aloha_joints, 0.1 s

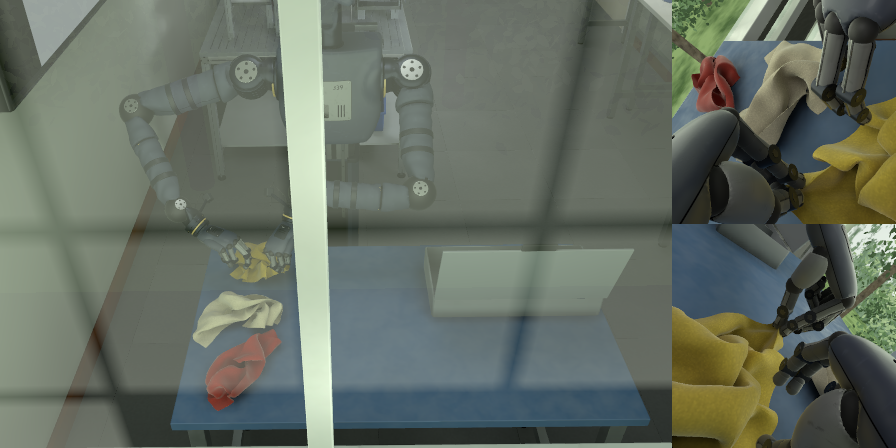R joints 42 76 -85 106 151 -25 -104, 387 -249 48, 12 30 -95, 36 88 33, 44, tips 15 17 124, 24 76 125, 7 76 125, -10 41 66, -21 39 59. L joints 50 7 -87 100 18 -75 62, 417 -132 63, 0 0 -100, -85 52 0, 0, tips 15 -37 125, 24 -47 125, 5 -45 124, -10 -43 56, -22 -42 51. Torso joints 762. Base. Camera 1815 107 1272, -80 -4 -60, -4 100 -2
[0.869, 0.122, -1.524, 1.741, 0.312, -1.311, 1.088, 0.00, 0.015, -0.037, 0.125, 0.024, -0.047, 0.125, 0.005, -0.045, 0.124, -0.010, -0.043, 0.056, -0.022, -0.042, 0.051, 0.729, 1.330, -1.491, 1.846, 2.632, -0.429, -1.821, 0.46, 0.015, 0.017, 0.124, 0.024, 0.076, 0.125, 0.007, 0.076, 0.125, -0.010, 0.041, 0.066, -0.021, 0.039, 0.059, 0.762, 0.000, 0.000, 0.000]

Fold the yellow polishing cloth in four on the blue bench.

[0.869, 0.122, -1.524, 1.740, 0.312, -1.311, 1.088, 0.00, 0.019, -0.070, 0.111, 0.019, -0.035, 0.119, 0.005, -0.033, 0.117, -0.011, -0.043, 0.056, -0.021, -0.041, 0.051, 0.681, 1.311, -1.457, 1.812, 2.687, -0.453, -1.903, 0.46, 0.015, 0.017, 0.124, 0.024, 0.077, 0.125, 0.007, 0.076, 0.125, -0.010, 0.041, 0.066, -0.021, 0.039, 0.059, 0.762, 0.000, 0.000, 0.000]
